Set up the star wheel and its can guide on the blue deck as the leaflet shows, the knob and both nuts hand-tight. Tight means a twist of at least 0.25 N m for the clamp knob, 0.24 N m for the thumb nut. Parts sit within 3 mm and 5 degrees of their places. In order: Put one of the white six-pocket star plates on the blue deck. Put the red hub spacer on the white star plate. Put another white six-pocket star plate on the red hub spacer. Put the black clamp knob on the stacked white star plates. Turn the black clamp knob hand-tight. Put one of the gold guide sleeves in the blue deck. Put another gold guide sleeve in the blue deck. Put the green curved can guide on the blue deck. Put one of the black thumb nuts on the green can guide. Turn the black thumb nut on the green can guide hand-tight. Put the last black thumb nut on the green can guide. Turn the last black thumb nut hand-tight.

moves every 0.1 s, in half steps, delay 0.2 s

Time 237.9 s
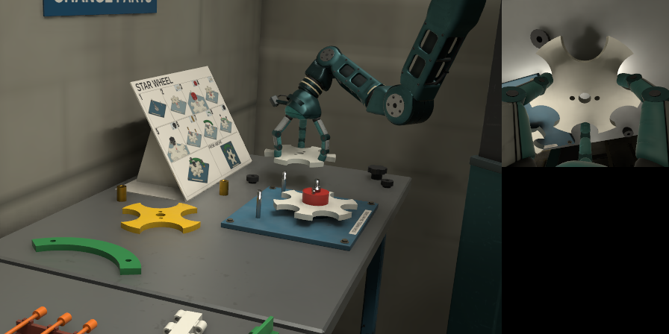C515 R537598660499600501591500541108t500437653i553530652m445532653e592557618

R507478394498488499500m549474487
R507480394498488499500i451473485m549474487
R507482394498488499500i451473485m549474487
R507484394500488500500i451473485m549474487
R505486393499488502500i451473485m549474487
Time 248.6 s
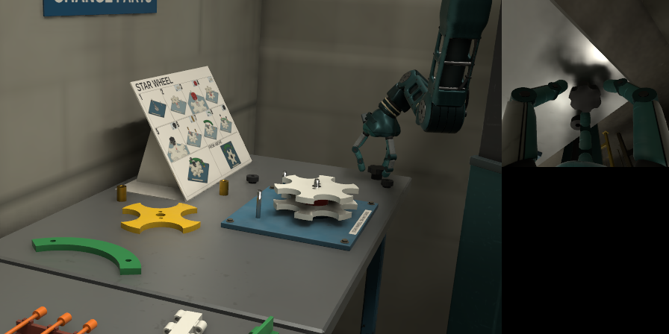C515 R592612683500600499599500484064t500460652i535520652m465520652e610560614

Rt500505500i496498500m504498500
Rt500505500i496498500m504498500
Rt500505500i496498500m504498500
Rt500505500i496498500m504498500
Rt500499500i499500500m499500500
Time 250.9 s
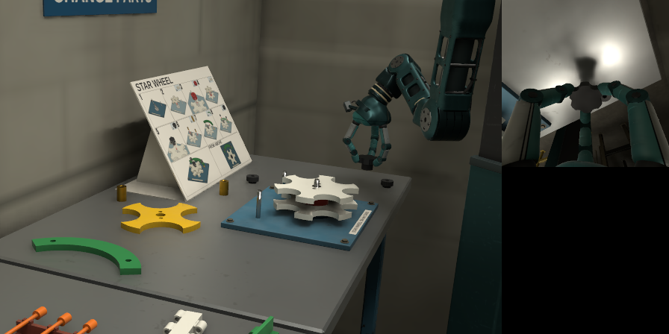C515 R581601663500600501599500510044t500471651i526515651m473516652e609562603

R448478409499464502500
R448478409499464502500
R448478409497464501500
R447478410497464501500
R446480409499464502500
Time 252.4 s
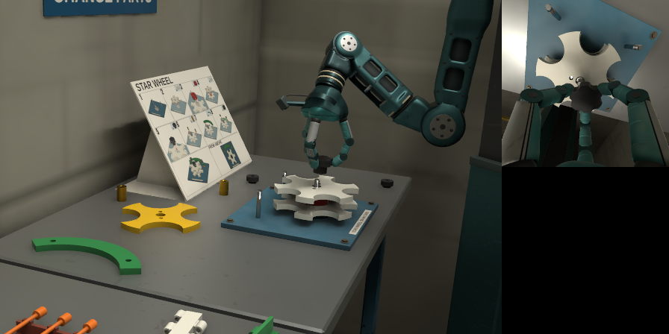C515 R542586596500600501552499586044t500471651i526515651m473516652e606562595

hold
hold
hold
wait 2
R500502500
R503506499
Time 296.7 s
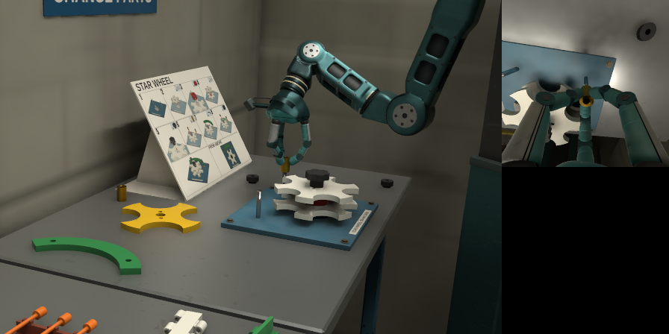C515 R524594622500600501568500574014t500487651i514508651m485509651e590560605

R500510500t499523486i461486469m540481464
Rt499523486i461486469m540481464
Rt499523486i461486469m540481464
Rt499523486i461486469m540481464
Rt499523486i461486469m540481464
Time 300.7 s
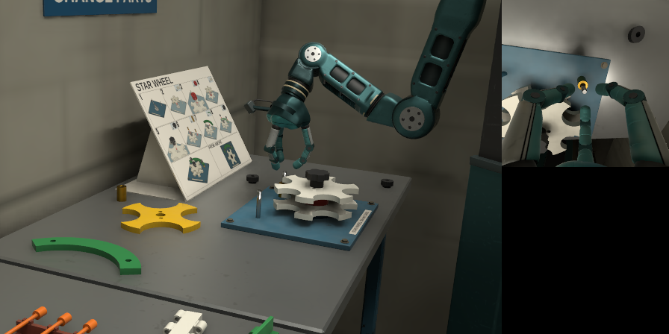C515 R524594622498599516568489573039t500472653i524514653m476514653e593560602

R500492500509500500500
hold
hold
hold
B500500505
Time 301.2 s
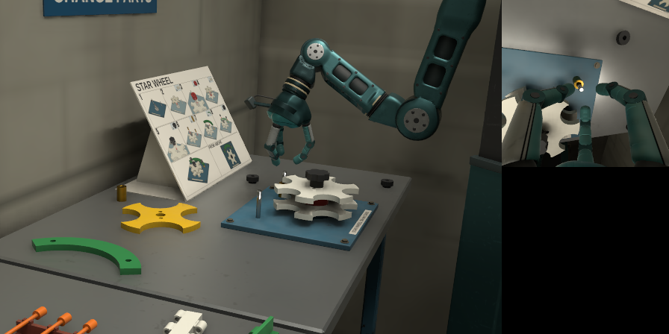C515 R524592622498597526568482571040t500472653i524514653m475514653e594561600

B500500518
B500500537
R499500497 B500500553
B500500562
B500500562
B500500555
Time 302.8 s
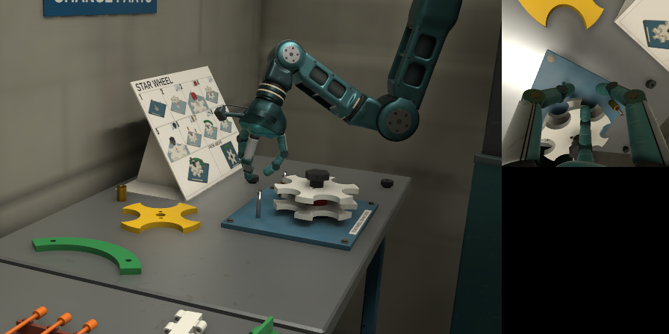C515 R504591589488597523535483592040t500472653i524514653m475514653e576561596

B538502554
B529501541
B517501523
hold
R506496501
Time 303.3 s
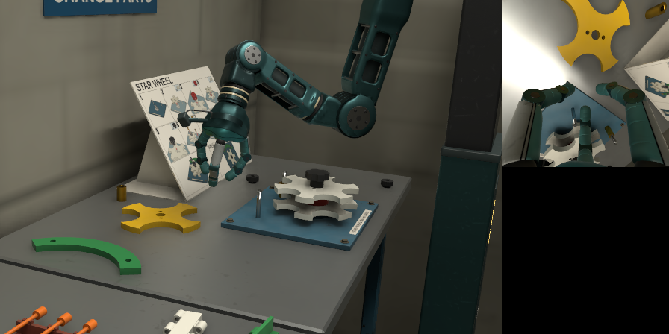C515 R486592577484597520514482597040t500472653i524514653m475514653e556561598

hold
hold
hold
R495502502
hold
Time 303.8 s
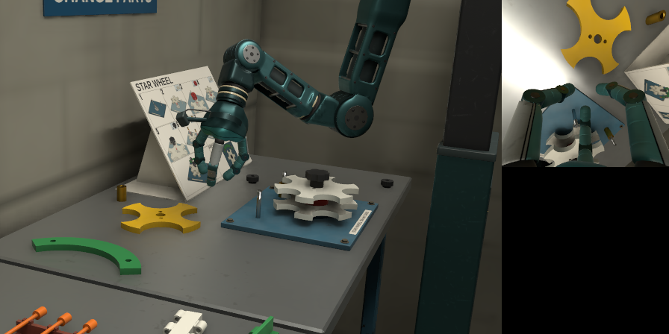C515 R486591576483597520513482598040t500472653i524514653m475514653e554561599

hold
hold
R485498510500504500500
R465500521500508500500
R442500534499514497500
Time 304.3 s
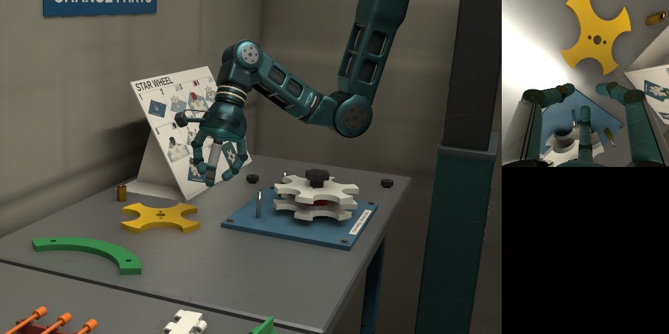C515 R485591576483597520513482598040t500472653i524514653m475514653e554561599

R430500543499518497500
R416498551501520498500
R408498556501522498500
R405498559501524498500
R405500559501524498500
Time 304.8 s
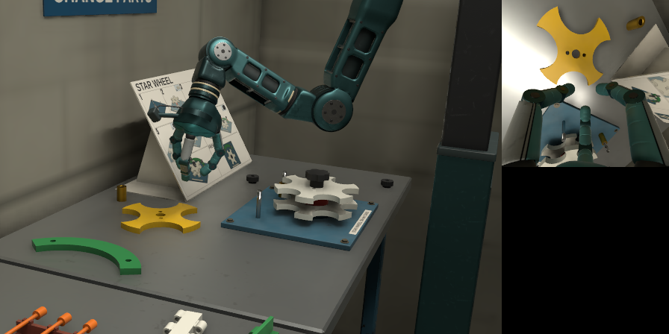C515 R471591585488597521525482595040t500472653i524514653m475514653e542557599

R403502558503524499500
R404502556502524501500
R409504554502522501500
R420506549502520501500
R441506535502514501500
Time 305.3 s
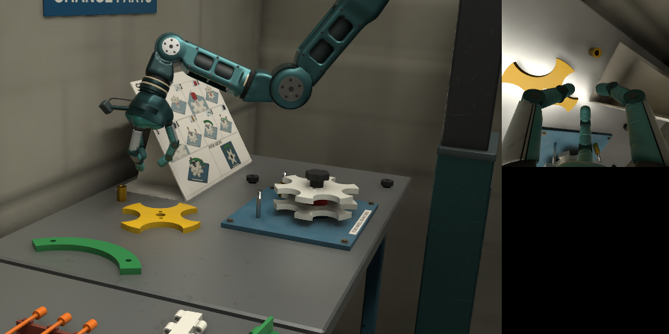C515 R446592600495597524545480587040t500472653i524514653m475514653e521546603

R462506522502508501500
R481506510
R494504503
R500502500499500502500
hold
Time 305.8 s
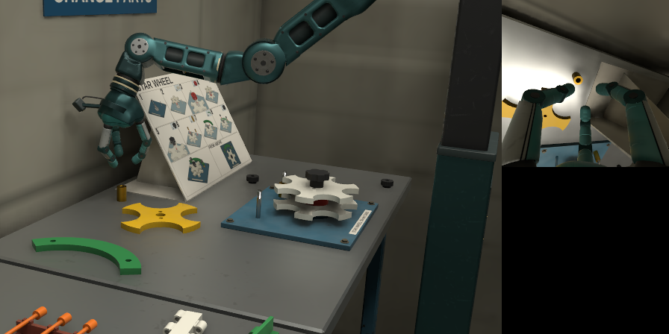C515 R432593609499597526554479581040t500472653i524514653m475514653e508535606

hold
R500506500
R500518500e500518500
R500532500e500534500
R500538500e500544500
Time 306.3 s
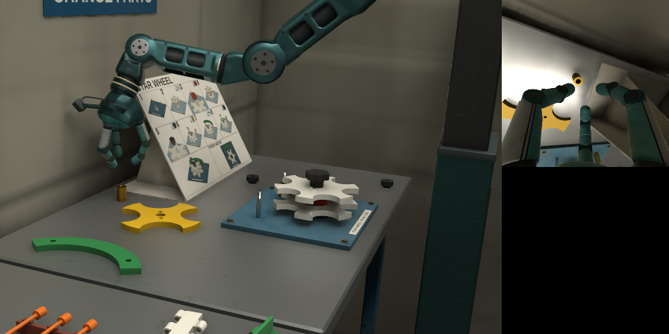C515 R432594609498597526554480582040t500472653i524514653m475514653e509535606

R500532500e500534500
R500516500e500518500
hold
hold
hold
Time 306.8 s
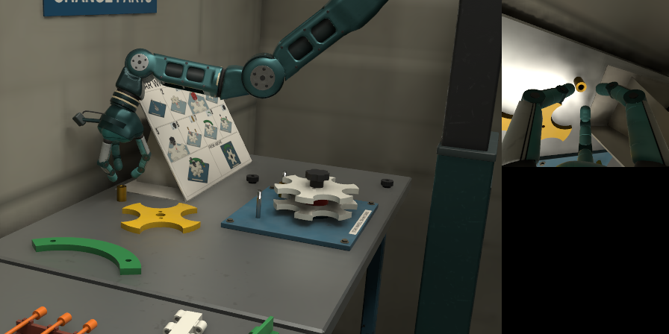C515 R432602609498597526554479582040t500472653i524514653m475514653e509543606

hold
hold
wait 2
R499512502500502500500
R496524502
R497534501
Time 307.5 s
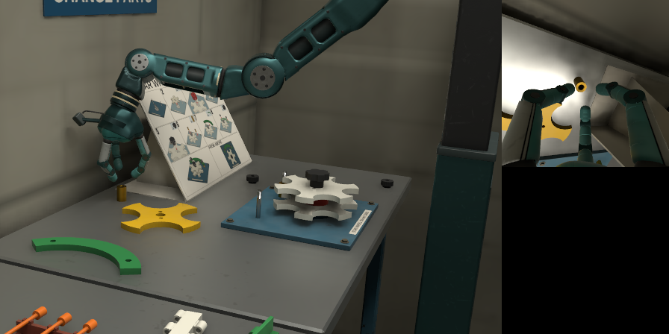C515 R432601609498597526554480582040t500472653i524514653m475514653e509543606

R498536499
R500534500
R500526500
R500520500
R500512500
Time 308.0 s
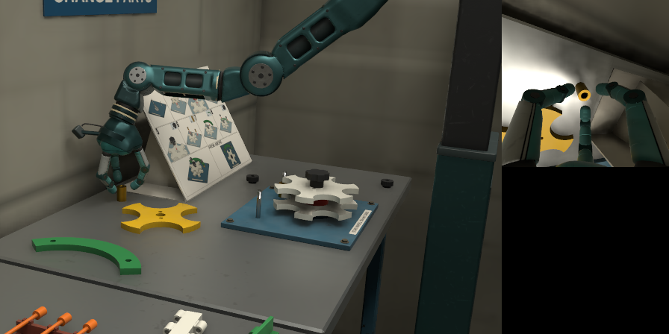C515 R432609609499597526555479581040t500472653i524514653m475514653e508542606

R500506500
R500502500
hold
Rt500503500i497498500m503498500
Rt500505500i495497500m505497500
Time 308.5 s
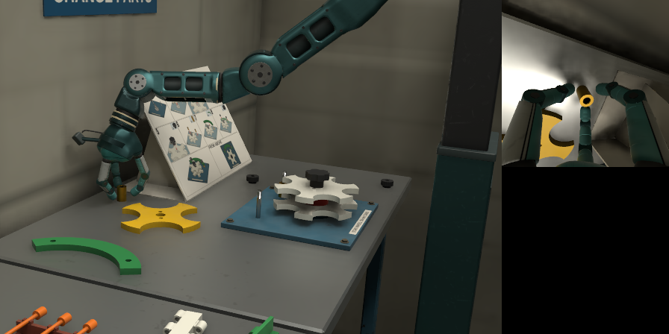C515 R432612609498597526555479581040t500472653i524514653m475514653e507542606

Rt500505500
Rt500505500i495497500m505497500
Rt500505500i495497500m505497500
Rt500505500i495497500m505497500
Rt500505500i495497500m505497500
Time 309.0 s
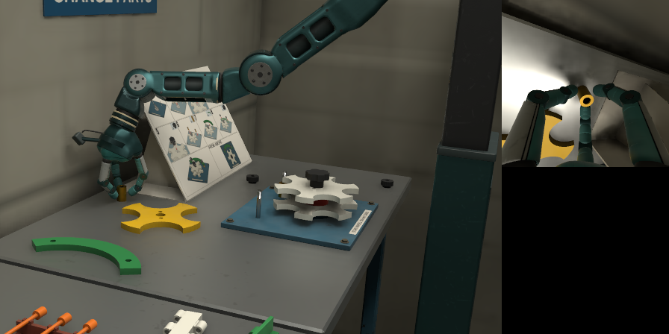C515 R432612609498597526555480581028t500478653i519511653m480511653e507542606

Rt500505500i495497500m505497500
Rt500505498i494496497m506496497
Rt500512493i484491490m516491490
Rt500519488i475486482m525486482
Rt500521488i474485481m526485481
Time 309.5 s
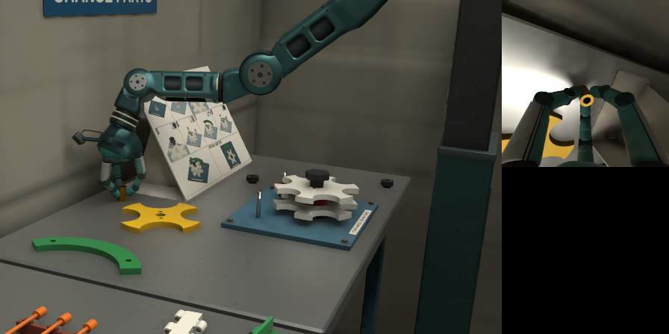C515 R432612609498597526555480581018t500483653i514508653m485509653e507542606

Rt500520489
Ri476486483
hold
hold
R500482500
R503466499
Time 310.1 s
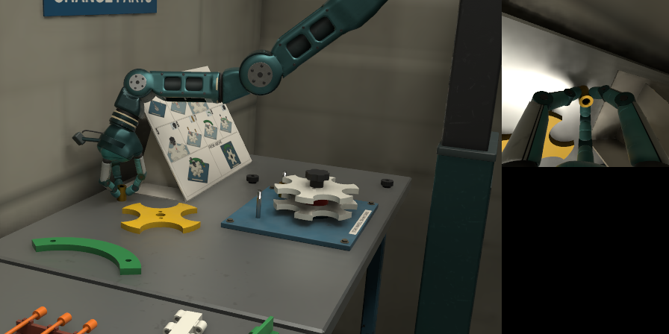C515 R432612609498597526555480581015t500484652i513508652m486508652e507542606

R512464495500504500500
R530472487500510500500
R558474475499512502500
R582472464496514502500
R596472460496512500500
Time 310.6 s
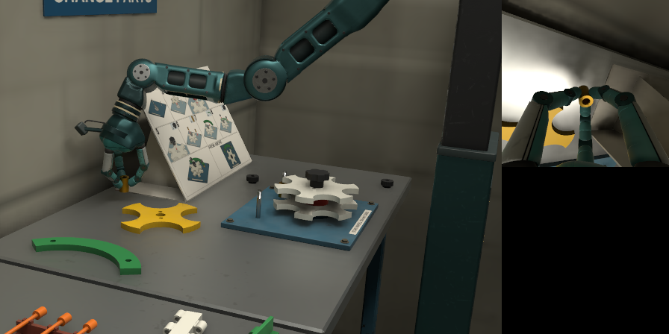C515 R434606608499597525557480579015t500484652i513508652m486508652e511546605

R599474459497510498500
R601476460495506497500
R600478462496504495500
R600480465496504495500
R600480465
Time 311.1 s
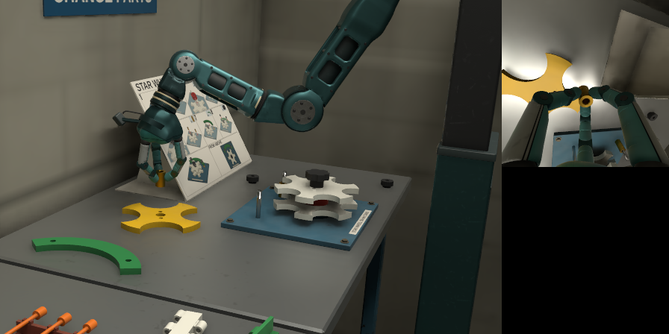C515 R458599598500598522565484574015t500484652i513508652m486508652e532561602

R602482466495504497500
R604482467495504497500
R603484469496504495500
R602484470496506495500
R595488474495510497500
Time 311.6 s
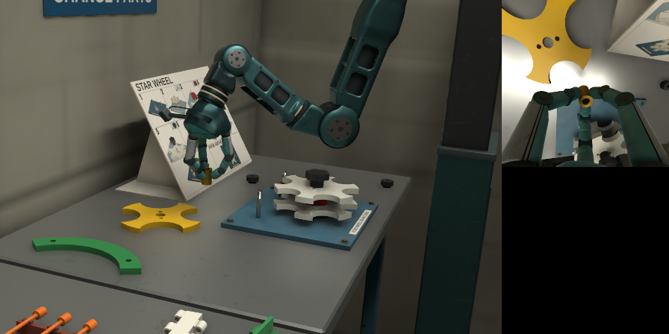C515 R484594589502598518567486573015t500484652i513508652m486508652e551568600

R586492478497514498500
R564496484498514499500
R541500489498512499500
R519506495
R505508498501504498500
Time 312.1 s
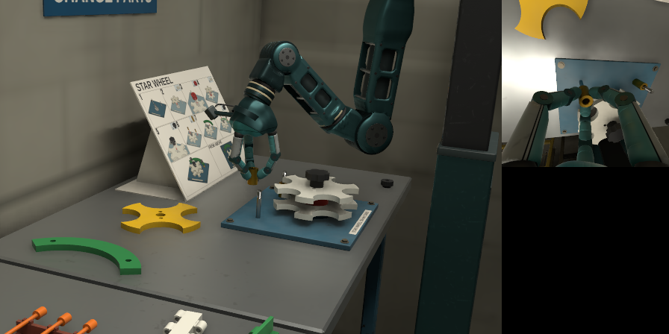C515 R507591583504599515573487567015t500484652i513508652m486508652e568570602

hold
hold
hold
hold
hold
R499502502
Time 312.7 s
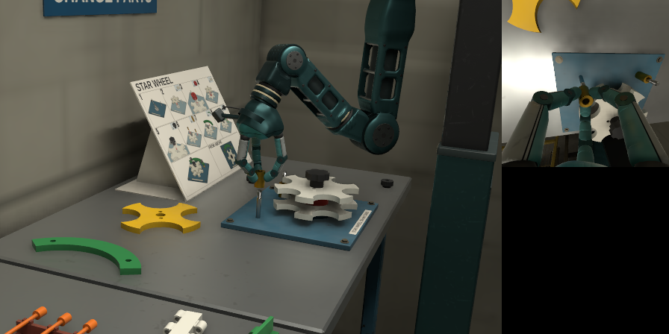C515 R509592582505599514575487564015t500484652i513508652m486508652e571570603

R501506503
R501510503
R501510503
R502510501
R500510500
R500510500
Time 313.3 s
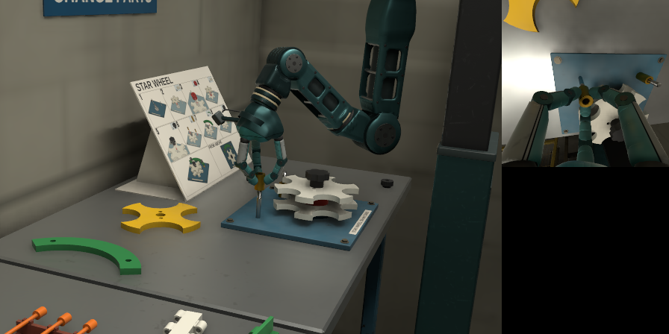C515 R509594583505599514575486564015t500484652i513508652m486508652e572570604

R500510500m525484481
R500508500m525484481
Rm525484482
Rm525484482
Rm525484482
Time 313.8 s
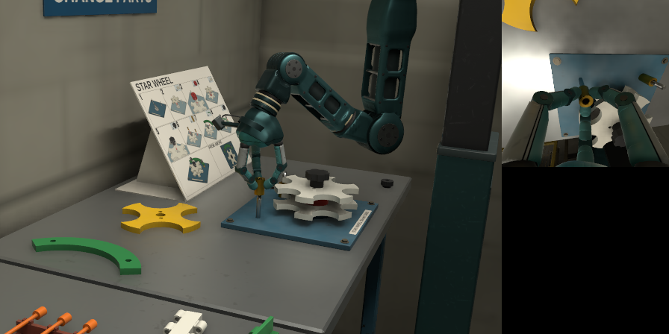C515 R509596583505599514575487564015t500484652i513508652m486508652e573570604

Rm525484482
R500506500m525484482
R500516500m525484482
R500530500m525484482
R500542500m525484482
R500546500m525484482
R500542500m525484481
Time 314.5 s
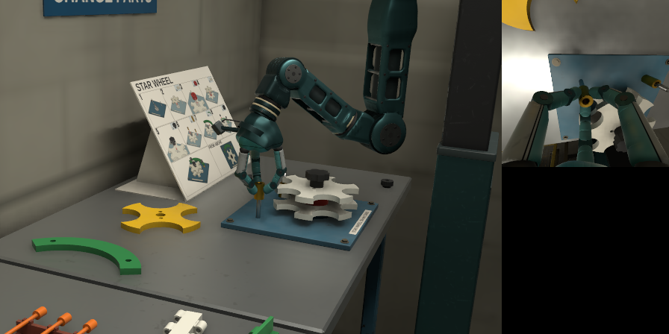C515 R509600583505599514575486564015t500484652i513508652m486508652e575570605

R500532500m525484482
R500520500m525484482
R500510500m525484481
Rm525484481
Rm525484481
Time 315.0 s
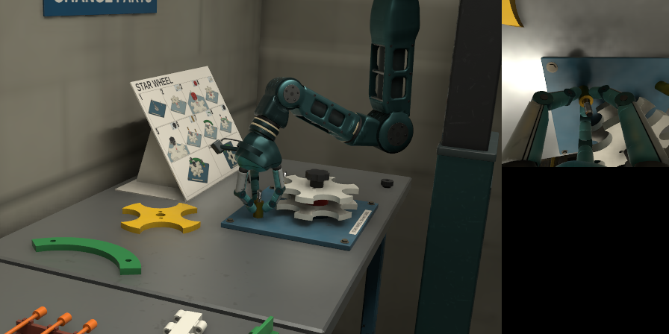C515 R509609583505599515575486564015t500484652i513508652m486508652e579570606

Rm525484481
Rm525484481
Rt500510495i487492493m513491492
Rt500499500i499500500m501500500
Ri501500500m499500500
Rt500499500i501501500m499500500
Rt500499499i501501499m499501499
Rt500498499i502501499m498501499
Rt500493500i507504500m494504500
Rt500494501
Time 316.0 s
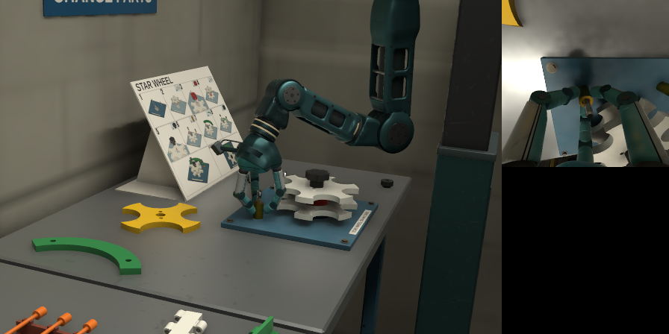C515 R510610583505599514575487564020t500481652i515509652m484509652e579570606

hold
Rm499501500
hold
hold
R500482500
R500460500
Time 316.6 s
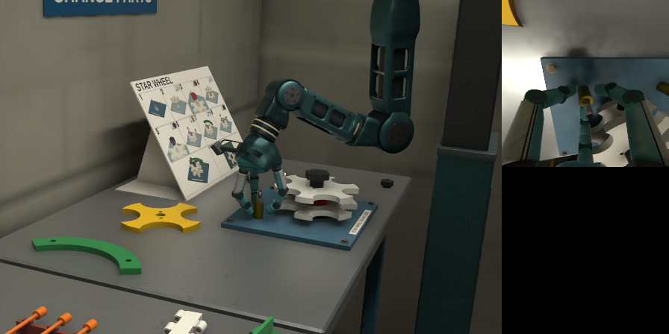C515 R509610583505599514575487564034t500475652i522513652m478513652e579570606

R500438500
R498428499t500497500i502501500m497502500
R484438491500498500500t500491500i507504500m492504500
R466458479498494499500t500486500i512507500m488507500
R441474462497490498500t500484500i515508500m486508500
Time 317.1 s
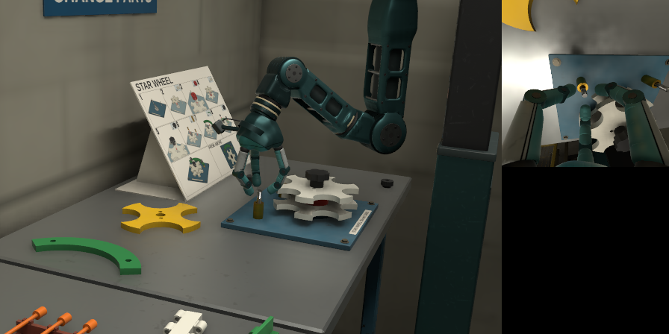C515 R509597582505599514575487564038t500473652i523513652m477514652e575570605

R421480448496486500500t500488500i512507500m489507500
R409482442495486502500t500493500i507504500
R407486441493484501500
R408488443493484501500
R410488444493486501500
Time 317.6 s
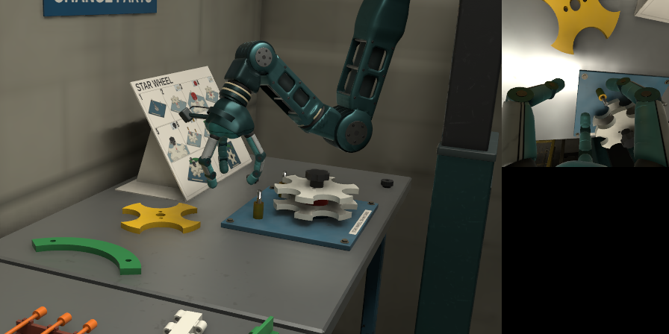C515 R491590571504599511568489572074t500454652i539523652m461523652e555569597

R409488442493486501500
R409490442492484502500
R409492442494484503500
R408494443494486503500
R408494443494486503500
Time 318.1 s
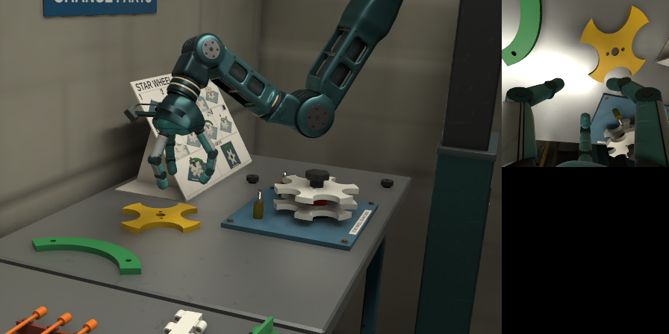C515 R468588556503600506557493582076t500454652i540523652m460523652e533560588

R411496443492484502500
R414498445494484503500
R422500451493488505500
R443504463494492503500
R463506477496494502500
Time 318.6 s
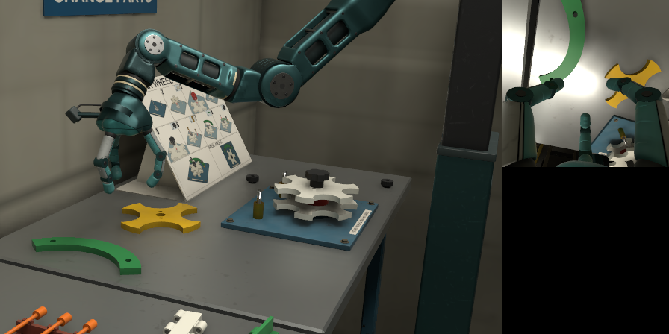C515 R445586541502600502546497589076t500454652i540523652m460523652e513544580

R479506488498496503500
R491504495
hold
hold
R500502500
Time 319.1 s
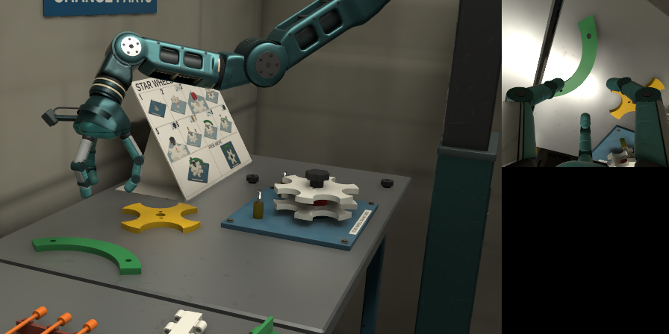C515 R437588536500600500543500590076t500454652i540523652m460523652e506533577

R500510500e500510500
R500526500e500526500
R500542500e500540500
R500554500e500546500
R499554502e500546500
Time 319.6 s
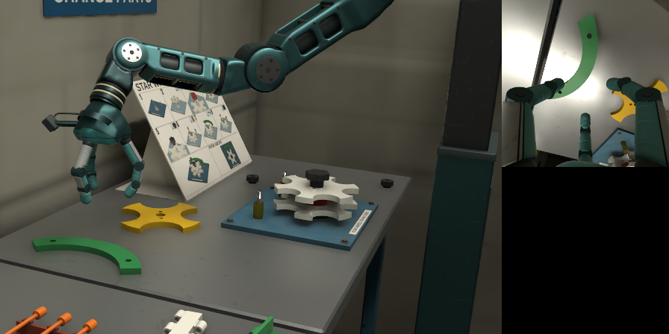C515 R437591536500600500543500590076t500454652i540523652m460523652e506536577

R500548500e500544500
R500542500e500542500
R500532500e500542500
R500516500e500530500
hold
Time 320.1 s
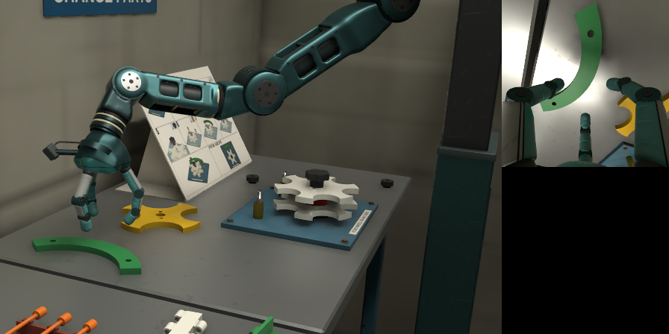C515 R437604536500600500543500590076t500454652i540523652m460523652e506547577

R500498500
hold
hold
hold
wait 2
R501514503
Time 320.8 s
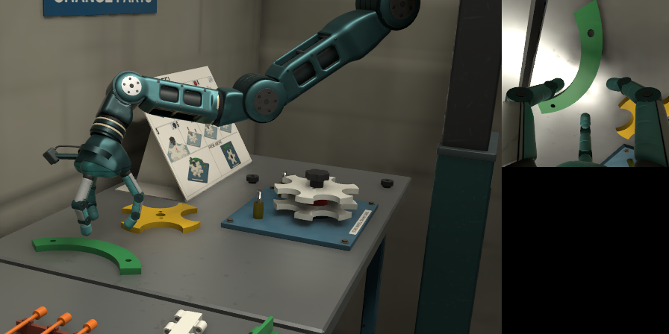C515 R437605536500600500543500590076t500454652i540523652m460523652e506551577

R501528503
R499538502
R500540500
R500534500
R500524500
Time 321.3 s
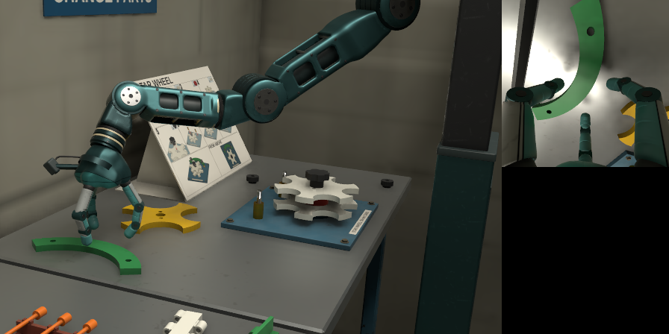C515 R437611537500600500543500590076t500454652i540523652m460523652e506551577

R500514500500500500500
R500508500
hold
R500502500
hold
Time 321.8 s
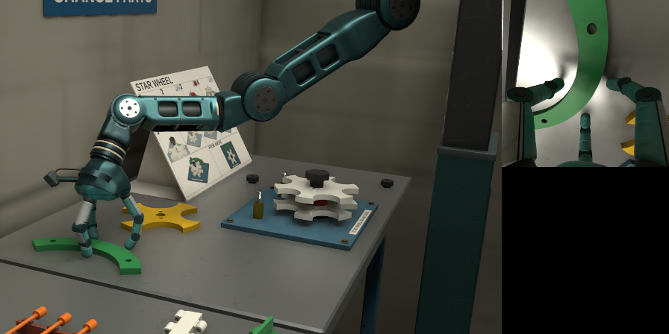C515 R437616537500600500543500590076t500454652i540523652m460523652e505550577

Rt500506500i495497500m505497500
Rt500511500i490494500m510494500
Rt500512500i490494500m510494500
Rt500507500
Rt500506498i492496498m508496498
Rt500514496i483490494m517490494
Rt500521492i475486488m525486488
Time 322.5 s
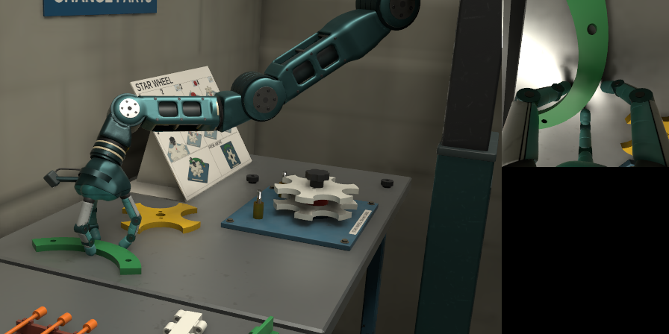C515 R437616537500600500543500590054t500466653i531518652m470518652e505550577

Rt500521492i477487489m523487489
R503500499500496500500i481489491m520488490
R507500499500490500500t500520492i483490492m517489491
R513500498500484500500t500519493i485491493m515490493
R517500498500478500500t500518494i486491494m514491494
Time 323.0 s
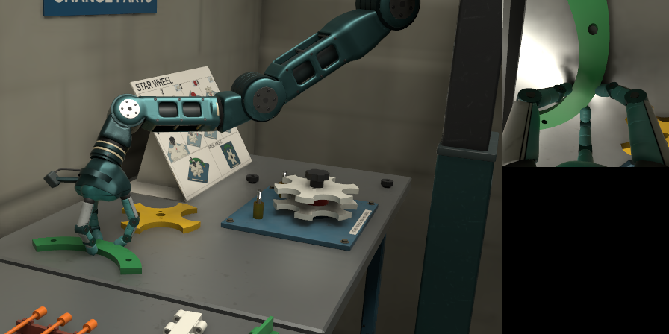C515 R437616536500600500542500591039t500469652i523513650m478513650e506550577

R524500498500472500500t500517494i487491494m513491494
R529500498500466500500i488491494m513491494
R530500496501464498500t500516494i489492495m511491494
R528500495501464498500t500515495i490492496m510491495
R530500496500464500500i490492496m510491495
